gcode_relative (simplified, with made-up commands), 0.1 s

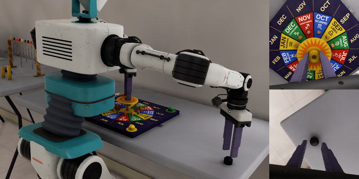R 239 -573 53, 0 0 -100, 64 76 0, 45. L 352 -1 97, 0 0 -100, -62 -79 0, 31. Base. Camera -773 -906 573, 76 58 -29, 62 -79 4

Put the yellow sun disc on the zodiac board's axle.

T2 G91 G1 X0.0 Y0.0 Z-2.0 A0.0 B0.0 C0.0 S21.1
